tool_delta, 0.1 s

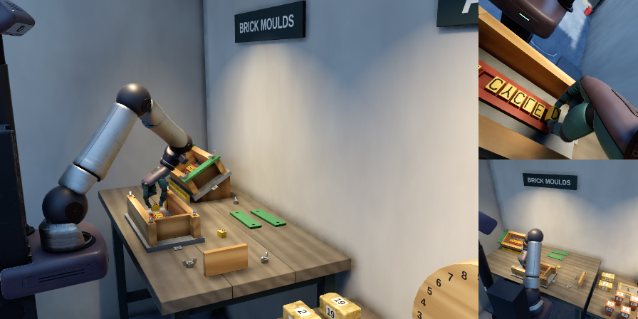R -308 507 1571, -1 100 0, -91 -1 -41, 13, tips 15 27 124, 15 65 125, 7 45 63, -10 43 56, -22 41 51. Base. Camera 575, 0 22 98, 100 2 0

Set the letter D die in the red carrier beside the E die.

R500501503500500499487t501511497i502489497m500499501r500499500l500500500
